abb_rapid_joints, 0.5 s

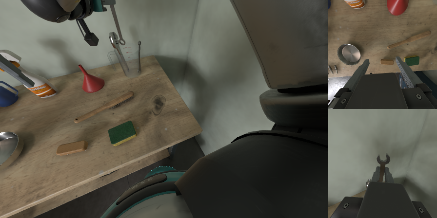R joints 125 -2 -129 83 -123 86 -59, 599 -52 332, 84 -49 -21, -52 -85 -7, 13. L joints 108 57 -90 96 -79 104 -140, 410 260 234, 0 0 -100, 0 -100 0, 80. Torso joints 274. Camera 76 -28 431, 51 -21 -83, -39 -92 0
T_ROB_R: MoveAbsJ [124.7,-2.1,-128.9,83.1,-123.5,85.6,-58.7], vmax, fine, tool0;
T_ROB_R: g_MoveTo 13.0;
T_ROB_L: MoveAbsJ [107.8,56.9,-89.6,95.9,-78.6,104.1,-139.6], vmax, fine, tool0;
T_ROB_L: g_MoveTo 80.0;
Set_torso [273.8];

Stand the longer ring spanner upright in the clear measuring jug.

T_ROB_R: MoveAbsJ [124.1,-2.9,-130.2,84.0,-125.6,83.5,-60.6], vmax, fine, tool0;
T_ROB_R: g_MoveTo 0.2;
